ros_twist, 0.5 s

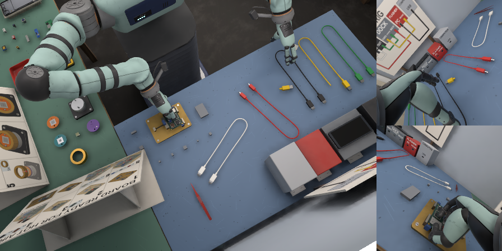R 470 -108 26, 5 18 -98, 100 -5 4, 8, tips 14 25 90, 15 53 92, 5 37 62. L 492 305 104, -1 0 -100, -100 0 1, 81, tips 13 10 103, 18 -89 104, 3 -90 105. Base. Camera 846 -132 1000, -29 5 -95, 46 88 -10

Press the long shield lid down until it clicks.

right_twist: {linear: {x: -0.007, y: -0.007, z: 0.005}, angular: {x: -0.12, y: 0.10, z: 0.00}}
right_gripper: {position: 0.001}
right_thumb: {thumb_x: 0.000, thumb_y: 0.005, thumb_z: 0.000}
right_index: {index_x: 0.003, index_y: -0.013, index_z: 0.001}
right_middle: {middle_x: 0.000, middle_y: 0.000, middle_z: 0.000}
left_twist: {linear: {x: 0.000, y: 0.000, z: 0.000}, angular: {x: 0.00, y: 0.00, z: 0.00}}
left_gripper: {position: 0.081}
left_thumb: {thumb_x: 0.000, thumb_y: 0.000, thumb_z: 0.000}
left_index: {index_x: 0.000, index_y: 0.000, index_z: 0.000}
left_middle: {middle_x: 0.000, middle_y: 0.000, middle_z: 0.000}
cmd_vel: {linear: {x: 0.000, y: 0.000}, angular: {z: 0.000}}
